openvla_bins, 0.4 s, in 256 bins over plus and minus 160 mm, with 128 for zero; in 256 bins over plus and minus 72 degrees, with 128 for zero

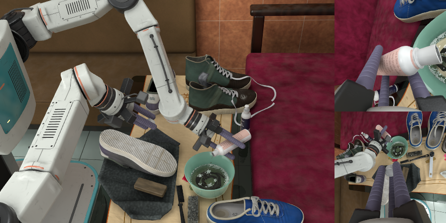R -49 32 1106, 66 40 64, 47 44 -76, 22. L 228 118 1284, 85 53 5, -53 83 16, 53. Camera 1090, -7 -74 -67

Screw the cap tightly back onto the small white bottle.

128 128 128 128 128 128 30 125 131 136 111 117 128 99
